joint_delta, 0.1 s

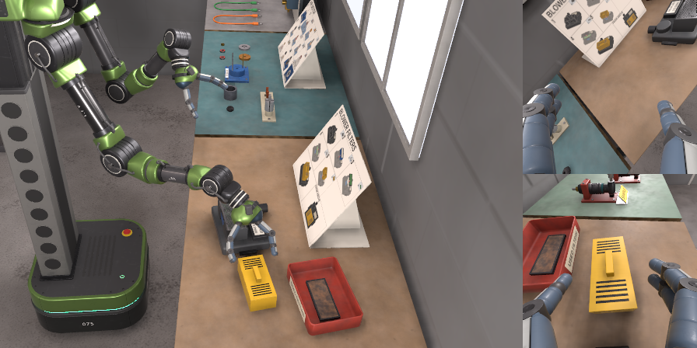R joints 33 26 77 -5 -40 120, 632 -682 944, 11 -80 -59, -99 -14 0, 103, tips 0 -61 146, 12 60 147, -12 60 147. L joints -25 16 125 36 -113 58, 533 -64 1079, 69 -37 -62, -71 -53 -47, 126, tips 0 75 145, 12 -74 147, -12 -74 147. Torso joints 616. Base. Camera 480 -1747 2077, 12 78 -62, 99 -11 5

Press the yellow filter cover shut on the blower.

R500498498499507500501t500500500i500500500m500500500 B500500500
